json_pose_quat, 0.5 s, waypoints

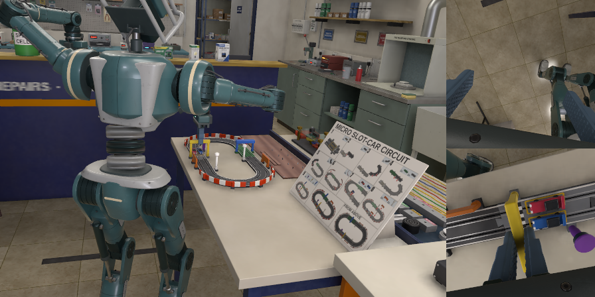R 321 -144 72, 0 0 -100, 87 50 0, 11. L 326 445 320, 0 0 -100, 0 -100 0, 110. Base. Camera -1174 -607 581, 92 22 -33, 25 -96 6
{"right": {"position": [0.321, -0.144, 0.072], "rotation": [0.000, -0.500, -0.866, 0.000], "gripper": 0.011}, "left": {"position": [0.326, 0.445, 0.320], "rotation": [0.000, -1.000, -0.001, -0.001], "gripper": 0.110}, "base": [0.000, 0.000, 0.000]}

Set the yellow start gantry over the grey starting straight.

{"right": {"position": [0.321, -0.144, 0.071], "rotation": [0.001, -0.504, -0.864, 0.000], "gripper": 0.026}, "left": {"position": [0.327, 0.444, 0.319]}, "base": [0.001, 0.000, 0.001]}
